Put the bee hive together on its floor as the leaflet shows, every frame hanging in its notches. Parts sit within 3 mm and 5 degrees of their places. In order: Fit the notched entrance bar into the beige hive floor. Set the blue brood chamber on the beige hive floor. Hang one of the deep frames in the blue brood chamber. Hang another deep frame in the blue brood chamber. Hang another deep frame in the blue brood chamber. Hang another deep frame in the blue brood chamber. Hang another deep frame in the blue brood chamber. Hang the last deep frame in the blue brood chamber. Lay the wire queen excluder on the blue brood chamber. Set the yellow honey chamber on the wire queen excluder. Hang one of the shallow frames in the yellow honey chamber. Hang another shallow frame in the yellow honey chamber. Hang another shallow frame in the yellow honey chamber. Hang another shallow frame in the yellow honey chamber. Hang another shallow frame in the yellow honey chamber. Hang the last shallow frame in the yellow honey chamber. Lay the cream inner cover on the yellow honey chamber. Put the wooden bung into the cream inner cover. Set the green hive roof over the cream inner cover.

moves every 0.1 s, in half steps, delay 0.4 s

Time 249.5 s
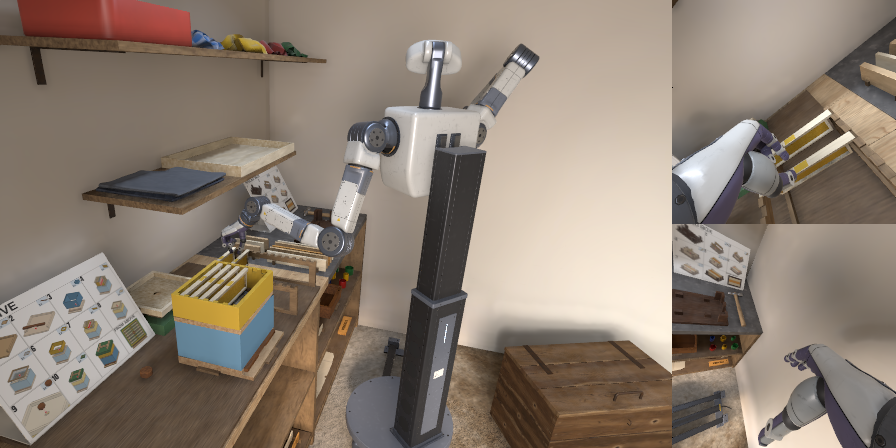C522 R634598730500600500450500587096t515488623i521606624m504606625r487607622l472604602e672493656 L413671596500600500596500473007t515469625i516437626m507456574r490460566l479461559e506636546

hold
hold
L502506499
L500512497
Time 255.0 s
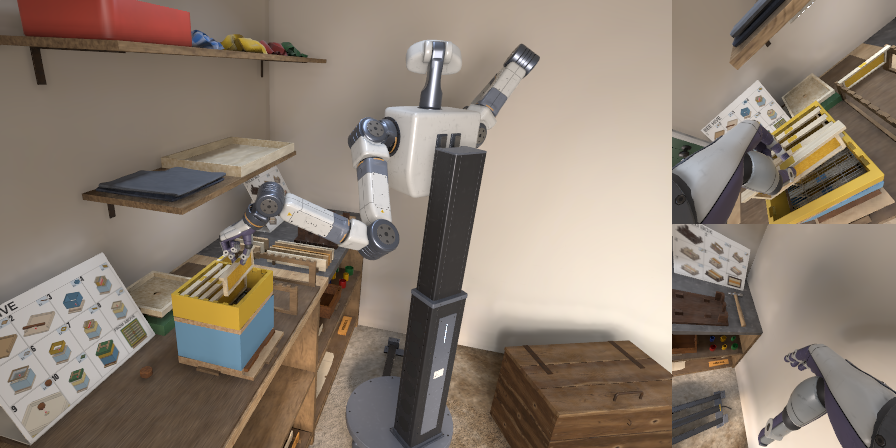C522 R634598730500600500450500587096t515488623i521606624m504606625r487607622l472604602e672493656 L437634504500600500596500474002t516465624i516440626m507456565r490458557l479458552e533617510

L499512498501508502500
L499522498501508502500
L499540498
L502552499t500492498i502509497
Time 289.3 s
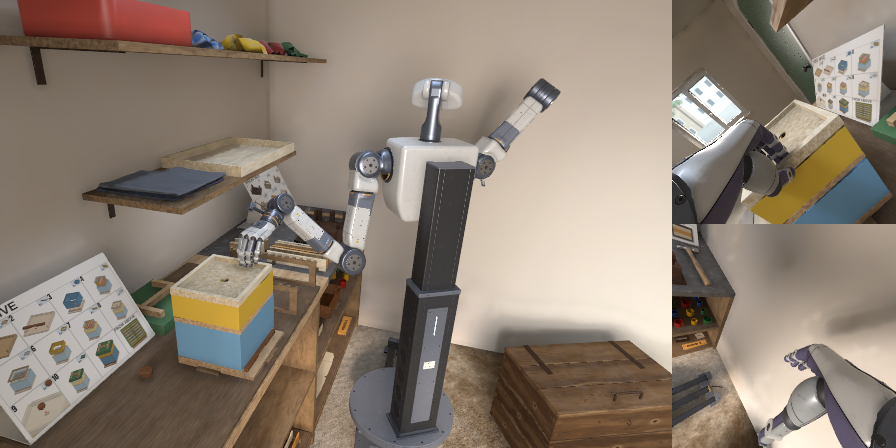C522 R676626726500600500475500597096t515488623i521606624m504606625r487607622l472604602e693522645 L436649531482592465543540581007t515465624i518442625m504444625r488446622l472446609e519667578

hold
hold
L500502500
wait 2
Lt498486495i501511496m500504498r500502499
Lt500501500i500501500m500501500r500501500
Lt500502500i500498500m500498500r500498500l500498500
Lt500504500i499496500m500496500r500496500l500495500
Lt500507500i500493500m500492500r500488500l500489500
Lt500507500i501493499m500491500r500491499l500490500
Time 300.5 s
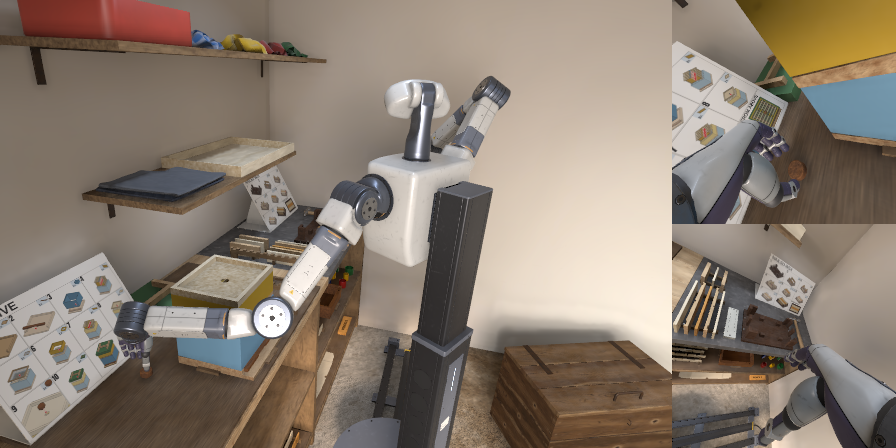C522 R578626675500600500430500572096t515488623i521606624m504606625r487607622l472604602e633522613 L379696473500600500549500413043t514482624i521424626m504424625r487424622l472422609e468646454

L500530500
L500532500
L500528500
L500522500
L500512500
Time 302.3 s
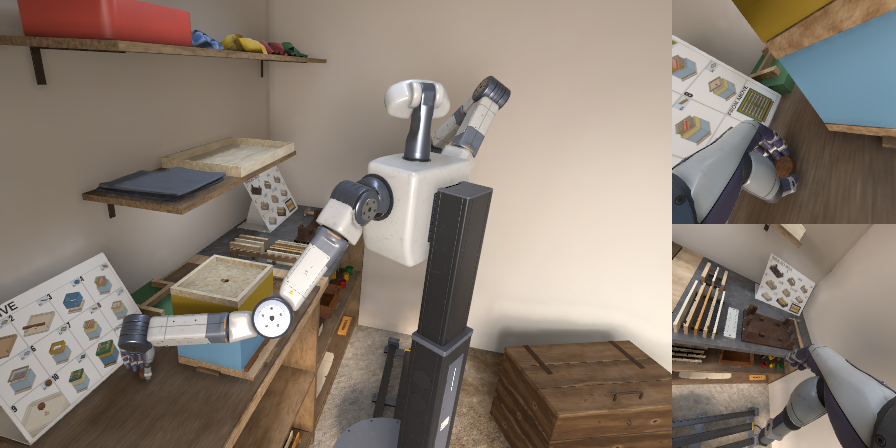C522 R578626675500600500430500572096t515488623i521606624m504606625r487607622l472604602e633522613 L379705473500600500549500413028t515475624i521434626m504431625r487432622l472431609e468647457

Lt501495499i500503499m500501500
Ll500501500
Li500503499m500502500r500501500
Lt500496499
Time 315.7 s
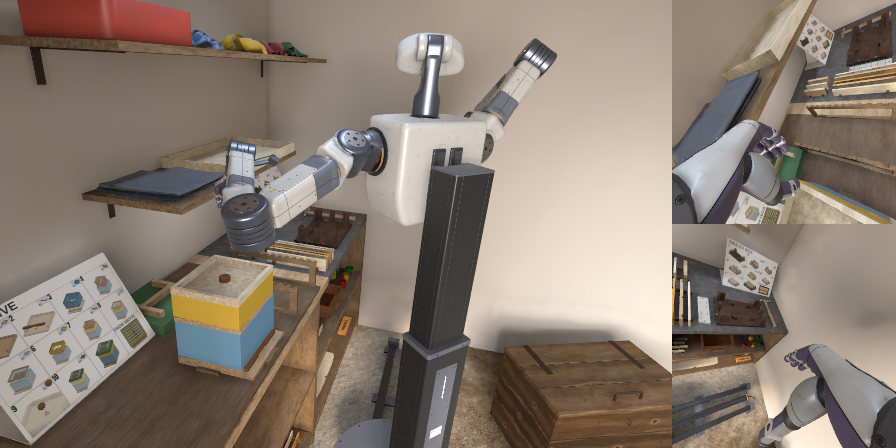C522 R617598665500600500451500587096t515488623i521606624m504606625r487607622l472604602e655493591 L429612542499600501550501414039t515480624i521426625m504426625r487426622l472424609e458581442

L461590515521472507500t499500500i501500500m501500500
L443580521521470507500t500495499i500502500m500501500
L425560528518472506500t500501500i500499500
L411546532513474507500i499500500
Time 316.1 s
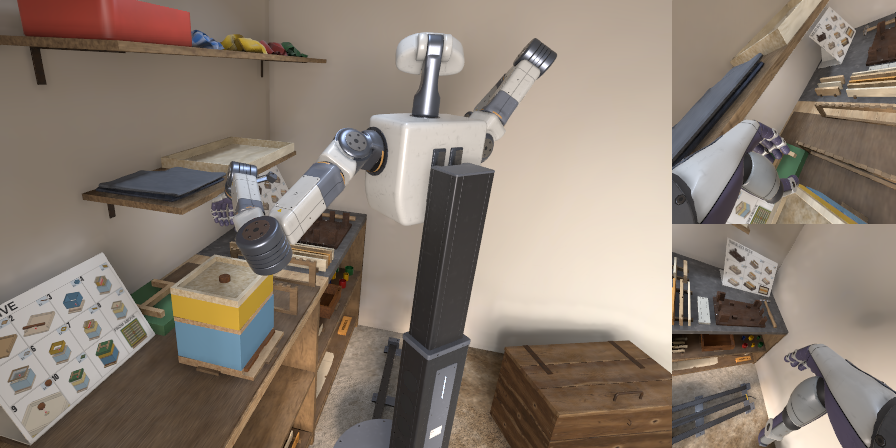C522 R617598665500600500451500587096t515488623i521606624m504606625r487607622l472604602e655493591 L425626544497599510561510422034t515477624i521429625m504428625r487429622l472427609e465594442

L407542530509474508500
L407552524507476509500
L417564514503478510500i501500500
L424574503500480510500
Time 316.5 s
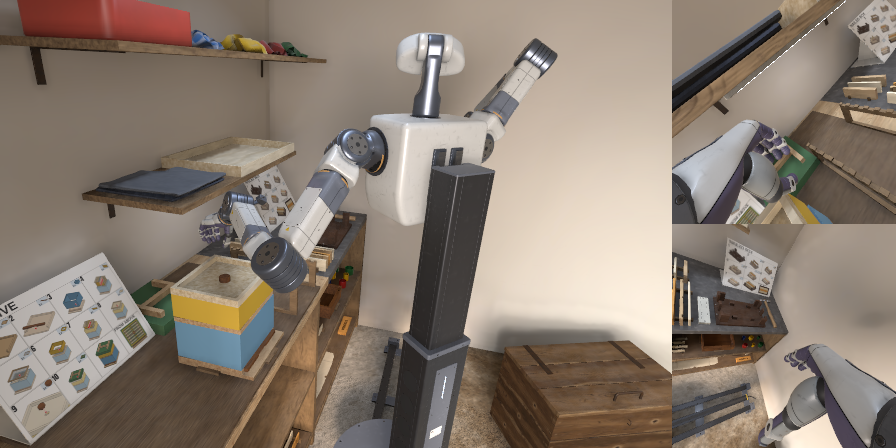C522 R617598665500600500451500587096t515488623i521606624m504606625r487607622l472604602e654493591 L411641549489597522575523438030t515475624i521430625m504429625r487429622l472427609e472608448

L426578499496482505500
L422578500494486499500
L415572505488488491500
L410566504485488487500
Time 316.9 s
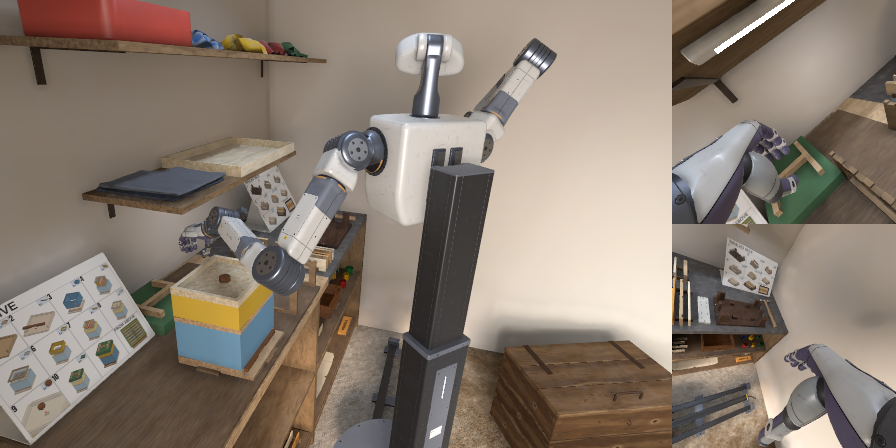C522 R617598665500600500451500587096t515488623i521606624m504606625r487607622l472604602e654493591 L392653553479595523583530452032t515476624i521430625m504429625r487429622l472427609e471619461

L407560507482490481500
L411560506483492478500
L428554502485494481500
L448552502488494484500
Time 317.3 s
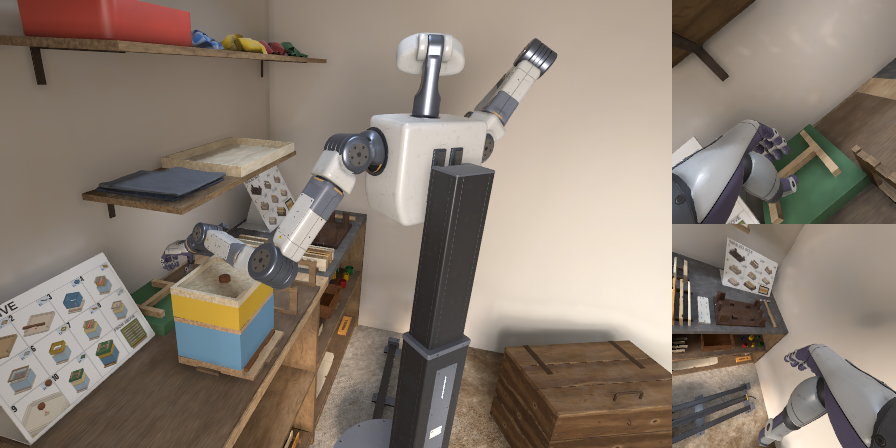C522 R617598665500600500451500587096t515488623i521606624m504606625r487607622l472604602e654493591 L378668554479596517587526459032t515476624i521430625m504429625r487429622l472427609e465623475

L468540502491496489500
L483524501
L490512497497498500500
hold
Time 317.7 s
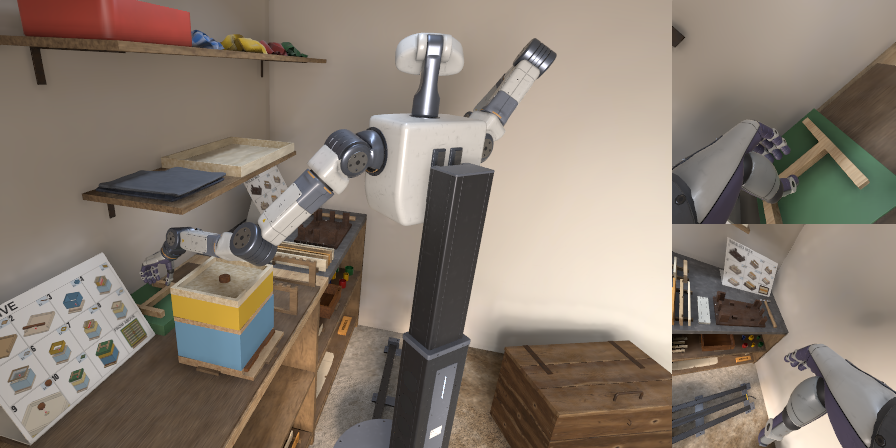C522 R617598665500600500451500587096t515488623i521606624m504606625r487607622l472604602e654493591 L360681555494600504592508461032t515476624i521430625m504429625r487429622l472427609e450617494

L499500498500500500500
L502500499
hold
hold
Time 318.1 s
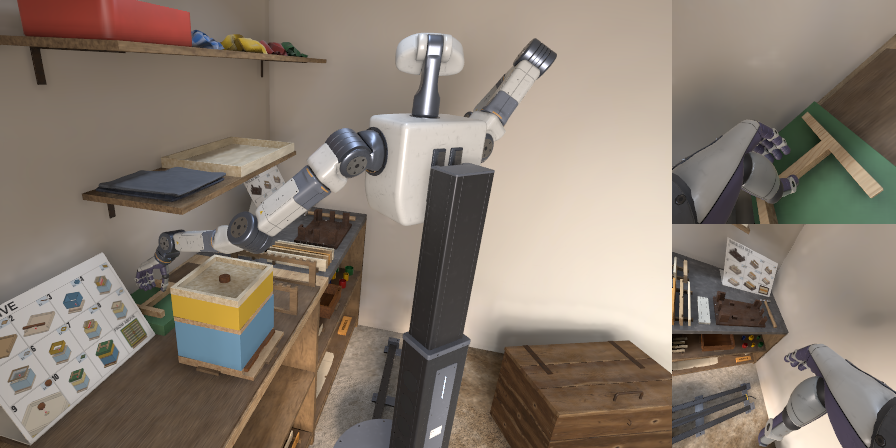C522 R617598665500600500451500587096t515488623i521606624m504606625r487607622l472604602e654493591 L355687555499600500593501463032t515476624i521430625m504429625r487429622l472427609e446614505

L499510498
L500522497499498498500
L502530499
L500532503
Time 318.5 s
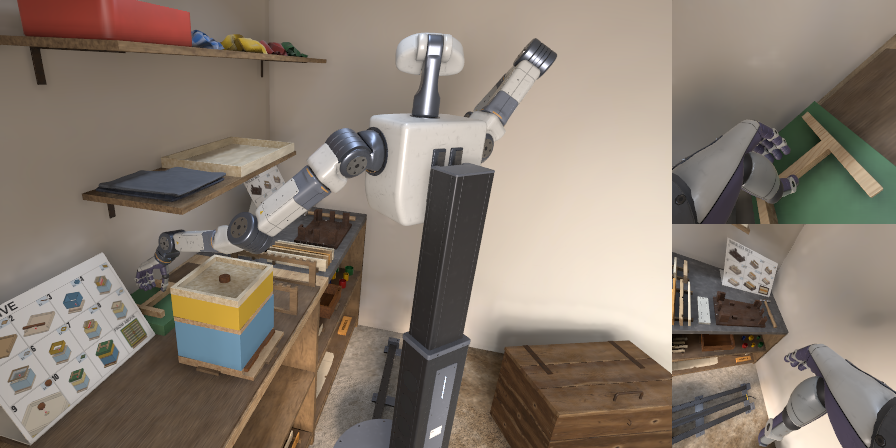C522 R617598665500600500451500587096t515488623i521606624m504606625r487607622l472604602e655493591 L356687555499600500593501463032t515476624i521430625m504429625r487429622l472427609e446614505

L500530500
L500522500
L500510500
L500502500
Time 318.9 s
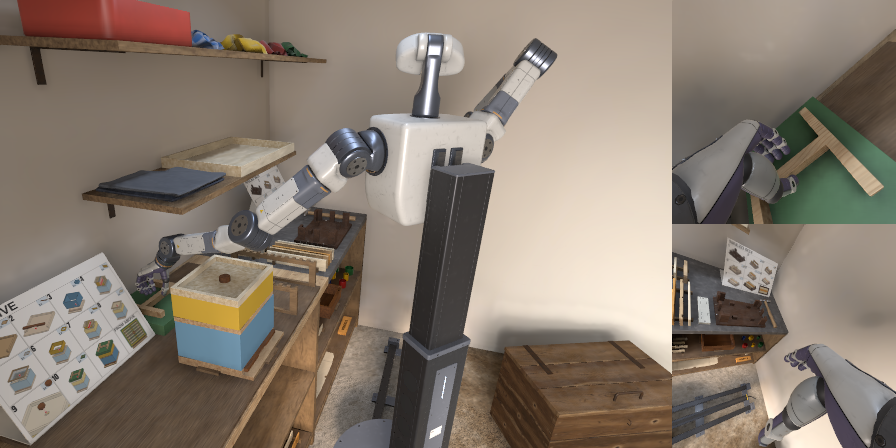C522 R617598665500600500451500587096t515488623i521606624m504606625r487607622l472604602e655493591 L356692554500600500593500464032t515476624i521430625m504429625r487429622l472427609e446614508

hold
Lt500495500i500505500m500505500r500505500l500505500
hold
Lr500505500l500505500
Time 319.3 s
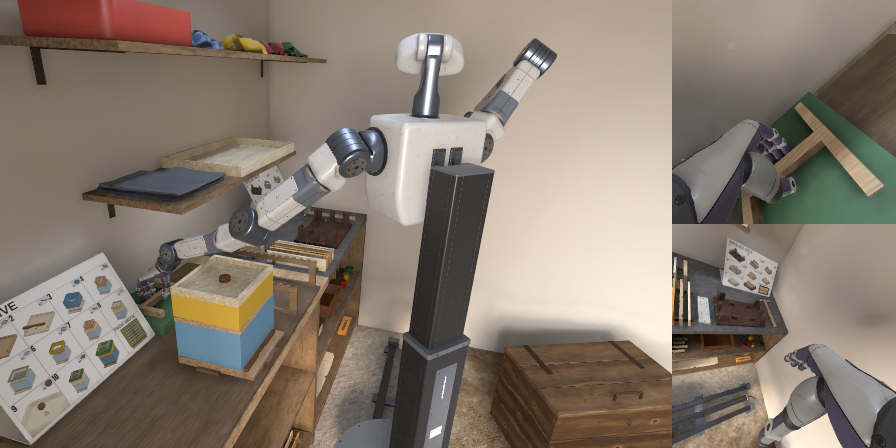C522 R617598665500600500451500587096t515488623i521606624m504606625r487607622l472604602e655493591 L356696555500600500593500464032t515476624i521430625m504429625r487429622l472427609e445613513

Lt500496500i500505500m500505500r500505500l500505500
Lt500496500i500505500m500505500r500505500l500506500
Li500505500m500505500r500505500l500506500
Lt500496500i499500500m500505500r500506500l500506500
Lt500498500m500505500r500505500l500506500
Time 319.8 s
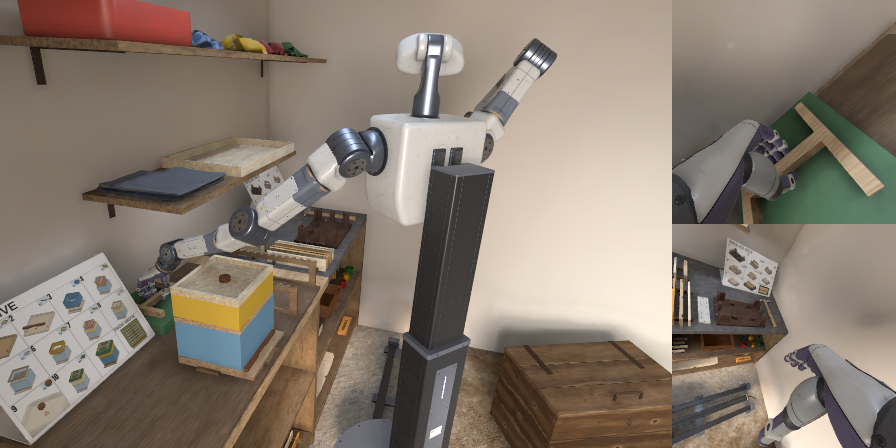C522 R617598665500600500451500587096t515488623i521606624m504606625r487607622l472604602e655493591 L356696555500600500593500464022t515472624i521434625m504434625r487434622l472432609e445613513

Lt500491497i499507498m501502499r500504500l500503500
Lt502480493i500512496m501504497r500504499
Lt503472488i500516494m501507496r501505498
Lr501506498
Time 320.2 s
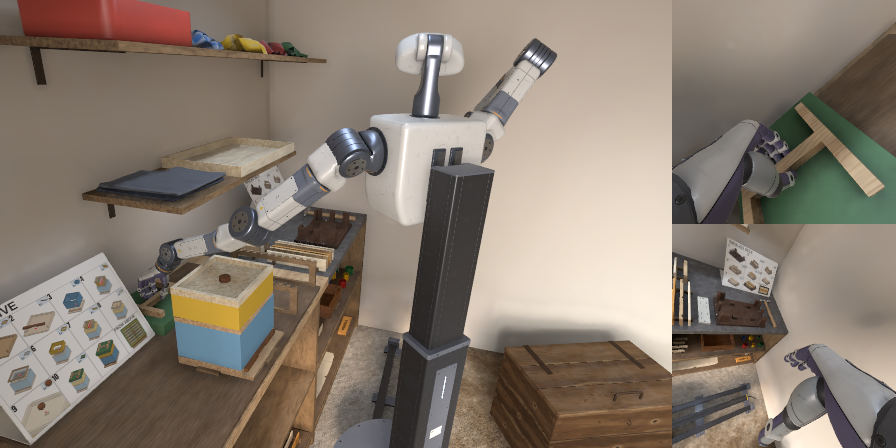C522 R617598665500600500451500587096t515488623i521606624m504606625r487607622l472604602e655493591 L356696555499600500593500464015t515469625i521437626m504439626r487440622l472440610e445612513

Li499515495m500508497l500501500
Lt502474489
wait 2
L498494501500500500500
L496486501
L490474503
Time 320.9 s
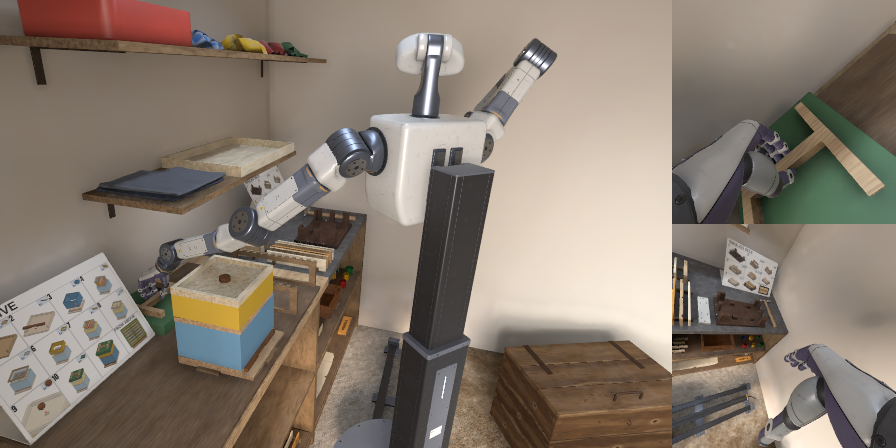C522 R617598665500600500451500587096t515488623i521606624m504606625r487607622l472604602e655493591 L356696555499600500593500464012t516466624i521439625m504440625r487442622l472443610e445613513

L488466504
L491466505
L496476501
L497488500
hold
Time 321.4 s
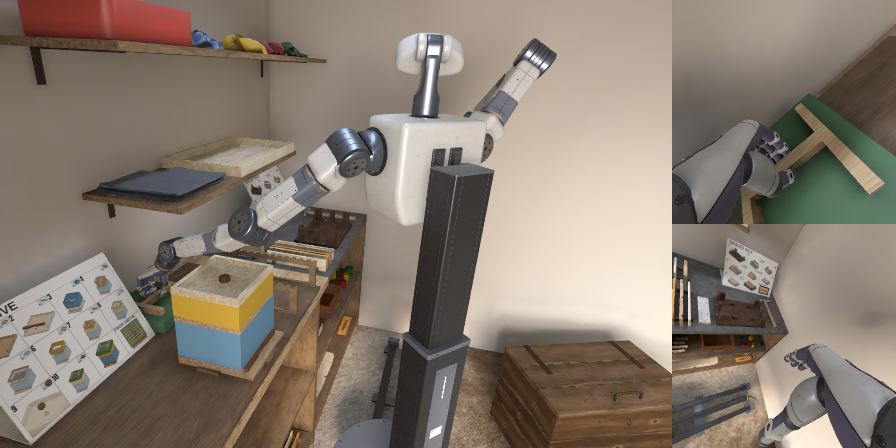C522 R617598665500600500451500587096t515488623i521606624m504606625r487607622l472604602e655493591 L355695555500600500593500463012t516467624i521439625m504440625r487442622l472443609e445612512

hold
hold
L504490499503502500500
L509482495507506499500
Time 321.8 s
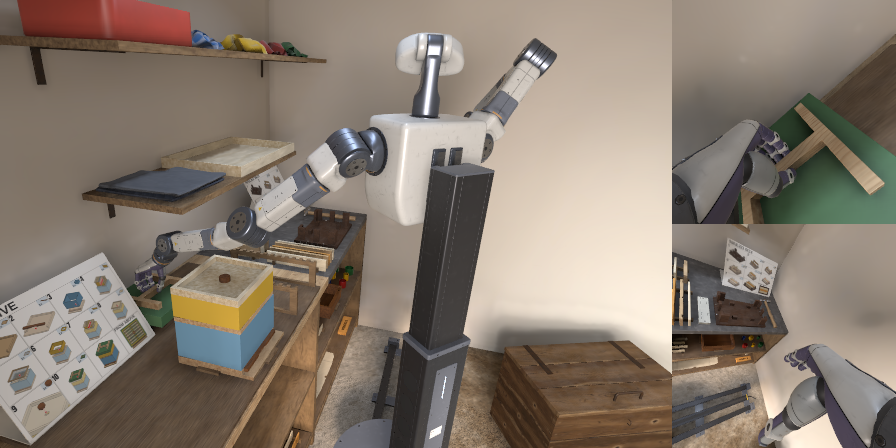C522 R617598665500600500451500587096t515488623i521606624m504606625r487607622l472604602e655493591 L353689555499600499593500463012t516467624i521439625m504440625r487442622l472443609e444612510

L515468491513510500500
L523456487517514502500
L531448484521518504500t499475489i499517493m500506497
L538444483524520504500
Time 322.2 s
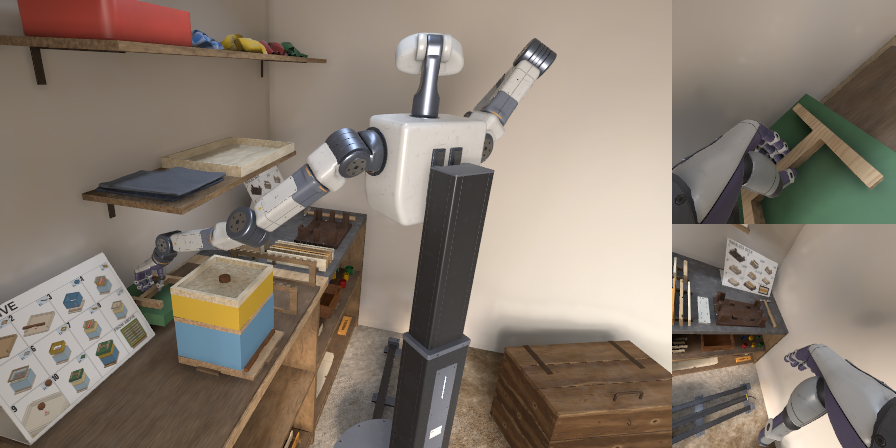C522 R617598665500600500451500587096t515488623i521606624m504606625r487607622l472604602e655493591 L353689555499600500593501463012t517466624i521438626m504440625r488443622l472443609e444612509

L544444481525520503500
L549446482525520503500t495476490i501520493m501503499r500501500
L559452485523516507500
L567460486520510510500t493475490m501506498r499497502
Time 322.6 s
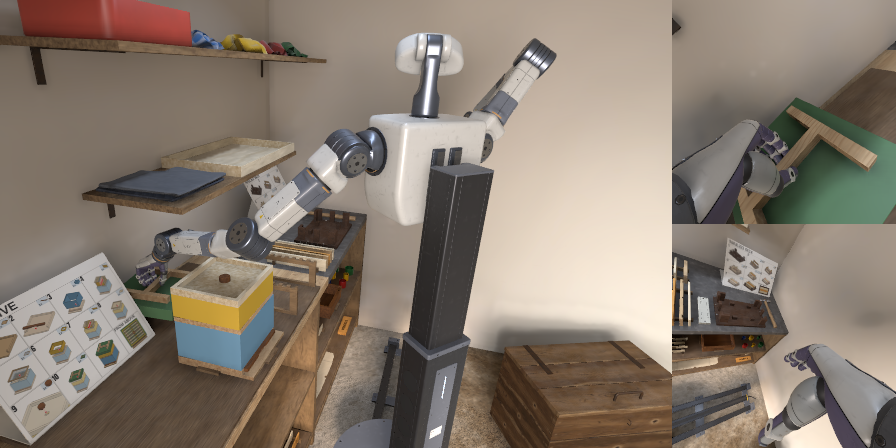C522 R617598665500600500451500587096t515488623i521606624m504606625r487607622l472604602e655493591 L357682554498600510590506456011t519466624i521437626m504442625r488446621l472443609e448615494

L577466491515502513500t492474489i501521493r499495503
L573468496508494517500t501485493i500511496m500505498r500501500l500501500
L556466507498486517500i500511496m500504499l500502500
L534464514491480517500t502509505i501499502m500501502r500503500l500504500
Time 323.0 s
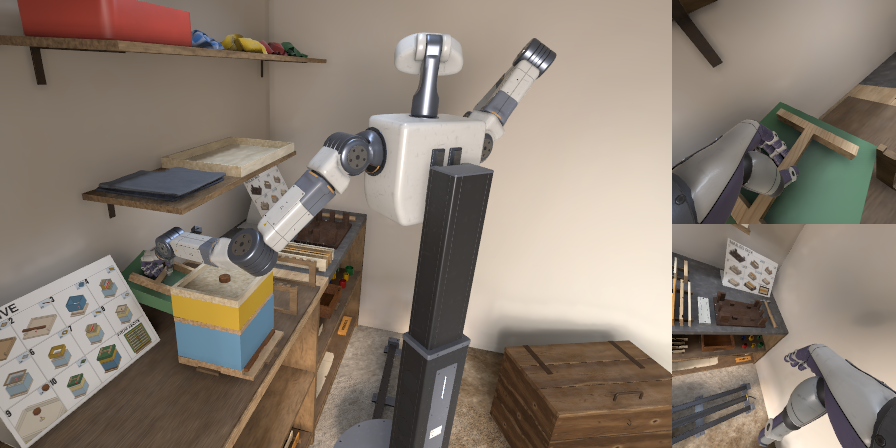C522 R617597665500600500451500587096t515488623i521606624m504606625r487607622l472604602e655493591 L366670550494595529582521447015t521467624i519434626m504440625r488450619l473443609e455615475

L511476511493486511500t500508505i500500501
Lt500506505i499502501m500502502
Lt500500502i500504500m500504501
Li500504500
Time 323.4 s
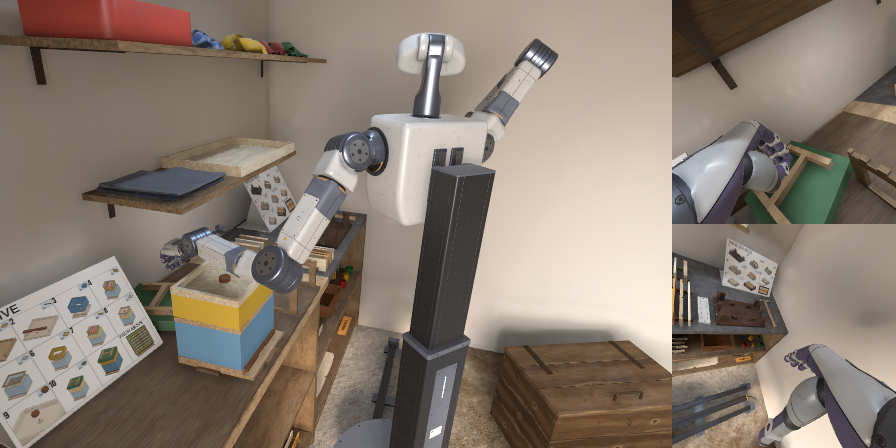C522 R618598665500600500451500587096t515488623i521606624m504606625r487607622l472604602e655493591 L380662549483592535580533450000t514452619i520445624m504445623r488447621l473443609e471623467

Lt501493498i500503499m500502499
Lt502482493i499509496m500504497
Lt503476490i499512495m501506497
Lt502486494i499508497m501504498e486486483
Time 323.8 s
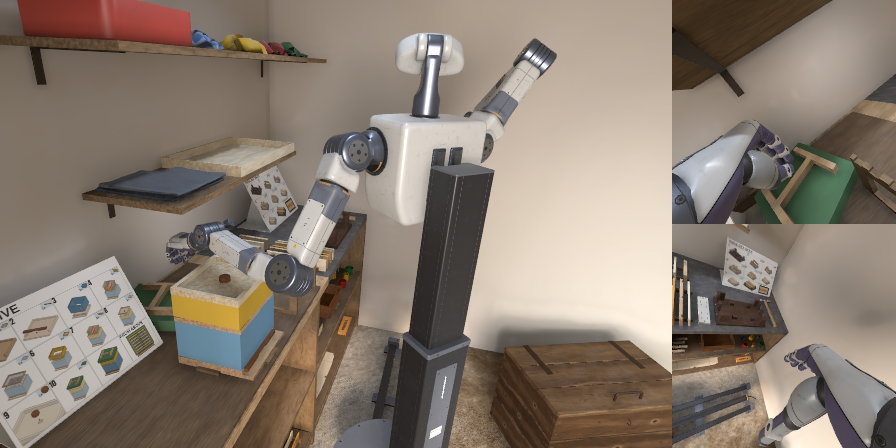C522 R617598665500600500451500587096t515488623i521606624m504606625r487607622l472604602e655493591 L382658551475592530581537455000t515459625i521446625m504448626r488449622l472447609e476627471

Lt501497499i500503499m500501500e469464463
Lt500500499i500502499e457450455
L499500498e454446457
Le455446464
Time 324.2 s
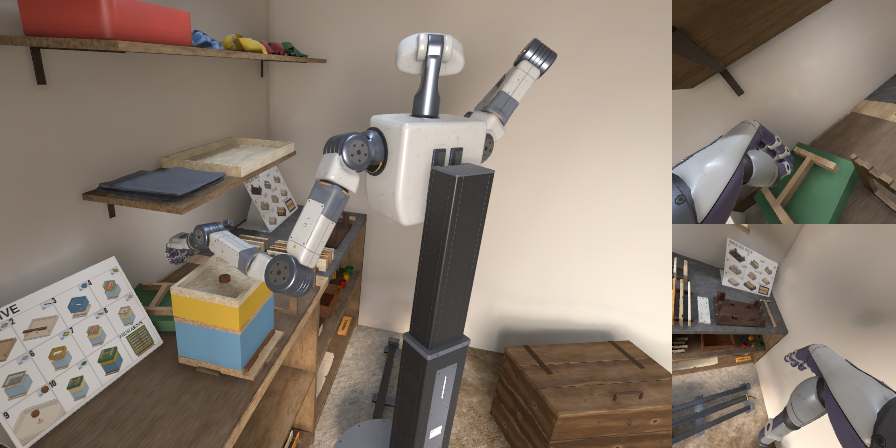C522 R617598665500600500451500587096t515488623i521606624m504606625r487607622l472604602e655493591 L382658550475592530581536455000t514455624i521447625m504450625r488449622l473447609e476627471

L500498500e458446469
Le458444475
Le460444481
Le459446486
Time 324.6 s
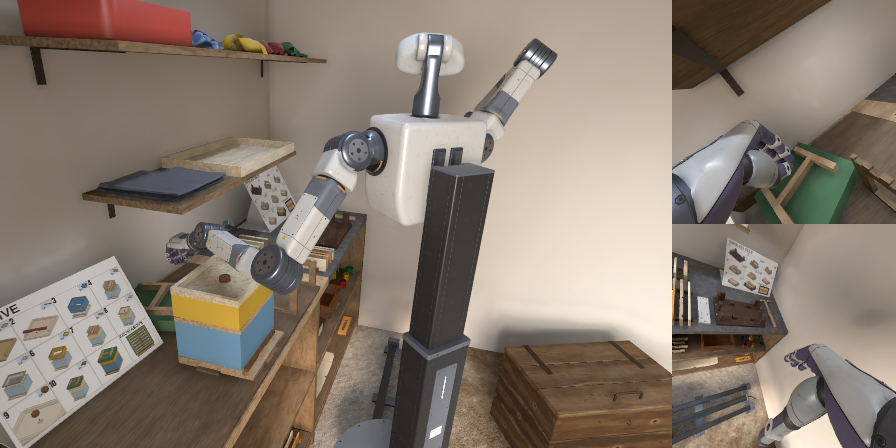C522 R617598665500600500451500587096t515488623i521606624m504606625r487607622l472604602e655493591 L382658550475592530581536455000t515456624i522447625m504450625r488449622l473447609e468618463

Le465452491
hold
L500500500
hold
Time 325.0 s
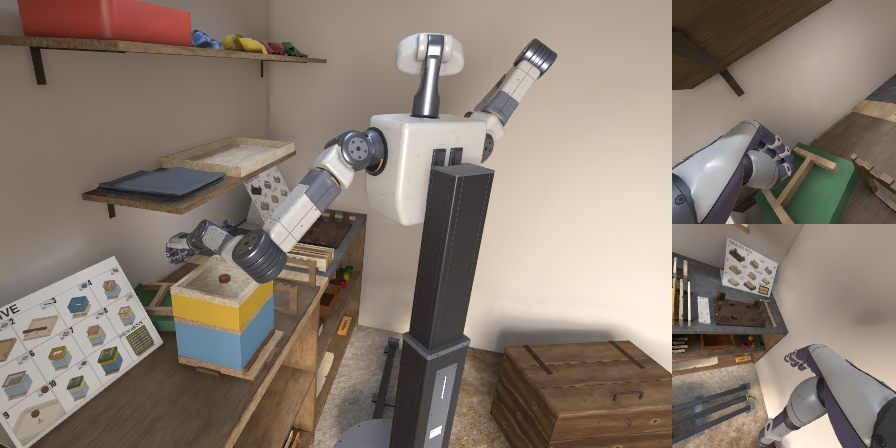C522 R617598665500600500451500587096t515488623i521606624m504606625r487607622l472604602e655493591 L382658551475592530581536455000t515457623i522447625m504450625r488449622l473447609e459606457

hold
L497506500499496498500t501496500i499502500
L492516499498492497500t501502500i499498500m500495500r500495501l499496500
R500500500 L482528499496488495500t500512501i500490500m500485502r500489500l499489500
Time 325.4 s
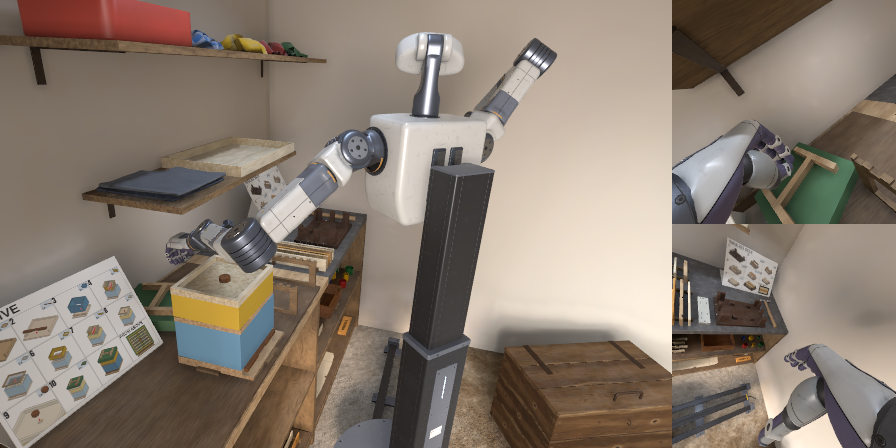C522 R617598665500600500451500587096t515488623i521606624m504606625r487607622l472604602e655493591 L382658550475592530581536455000t515457623i522447625m504450625r488449621l473447609e455600456

L473538501494482492500t500519501i500484500m500483501r500485500l500483500e489520534
L457546503490476487500t500518501m500487500l500485500
L444548506488474481500t500511500m500492499r500490500l501491500
L439548507487474480500r500493500l500496500
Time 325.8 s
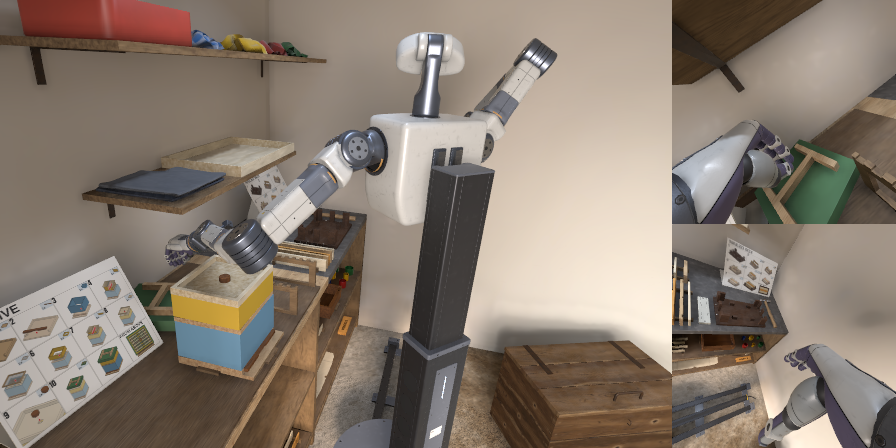C522 R617598665500600500451500587096t515488623i521606624m504606625r487607622l472604602e655493591 L381661550476593528584535458000t515457624i521446626m504448625r488447622l472445609e455602457

L438544508485474481500
L445542510485474481500r500498500
L451540512485474481500
L463542514486478485500
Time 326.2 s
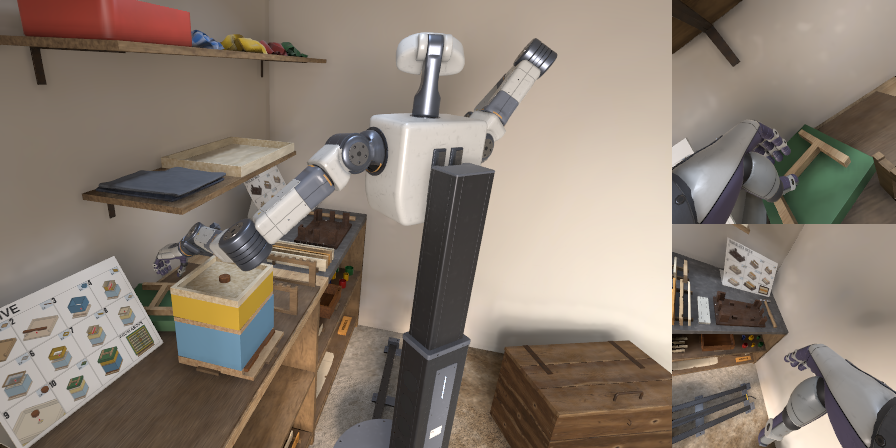C522 R617598665500600500451500587096t515488623i521606624m504606625r487607622l472604602e655493591 L371671550482597517593522471030t515476625i521430626m504432625r488432622l472429610e450606468

L474544512489484489500
L485538507492490493500
L492526503496494495500
L497512500
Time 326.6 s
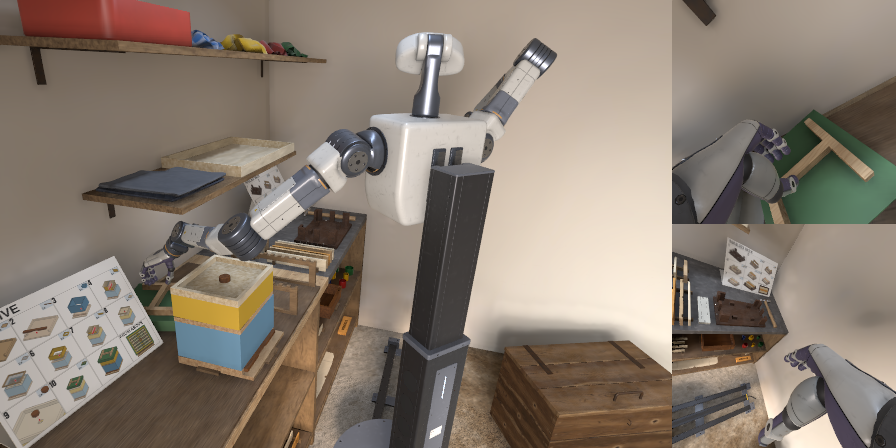C522 R617598665500600500451500587096t515488623i521606624m504606625r487607622l472604602e654493591 L360680552495600505599505488031t515477624i521430626m504430625r488429622l472428610e444610488

hold
L500500500
hold
L501502502
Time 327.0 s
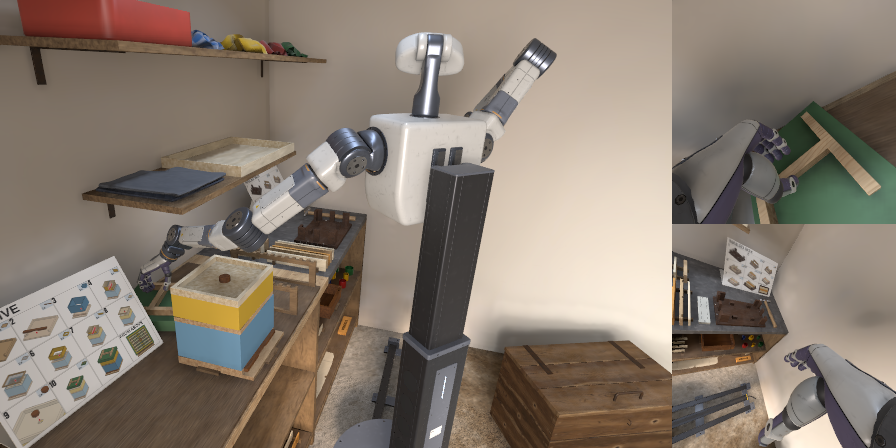C522 R617598665500600500451500587096t515488623i521606624m504606625r487607622l472604602e655493591 L357687553501600500600499495031t515477624i521430626m504430625r488429622l472428610e443611503

L500510500498498501500
L500520500
L500530500
L499534498
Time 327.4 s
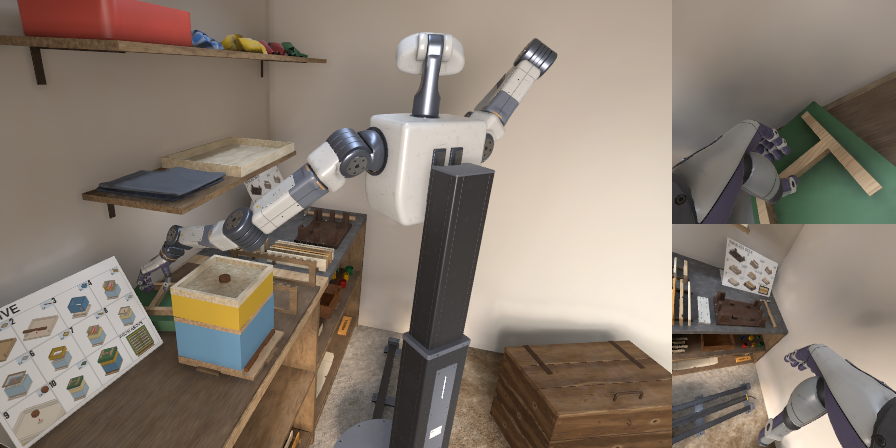C522 R617598665500600500451500587096t515488623i521606624m504606625r487607622l472604602e655493591 L357687553500600500600500495031t515477624i521430626m504430625r488429622l472428610e443611504

L500530500
L500522500
L500510500500500503500
hold
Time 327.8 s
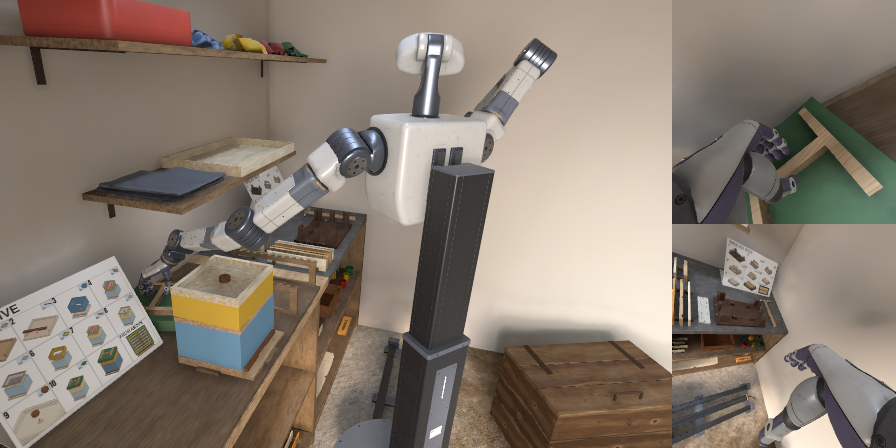C522 R617598665500600500451500587096t515488623i521606624m504606625r487607622l472604602e655493591 L357692553500600500600500496031t515477624i521430626m504430625r488429622l472428610e444612507

L500500500
Lt500494500i500506500m500505500r500505500l500505500
hold
L500500500i500507500m500505500r500505500l500505500
